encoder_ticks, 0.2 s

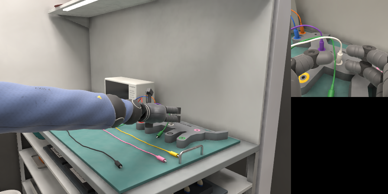R joints 47 18 -78 79 -5 -1 135, 871 278 984, 45 86 -25, 89 -44 8, 20, tips 0 -22 158, 15 21 160, -15 21 160. Torso joints 934. Base. Camera 853 -630 1230, -7 98 -19, 100 7 0
2583,2251,1166,2944,1989,2037,3581,20,0,-22,158,15,21,160,-15,21,160,934,0,0,2048

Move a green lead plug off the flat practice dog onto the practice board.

2681,2268,1120,2963,1830,2026,3576,20,0,-22,158,15,20,160,-15,21,160,933,0,0,2048
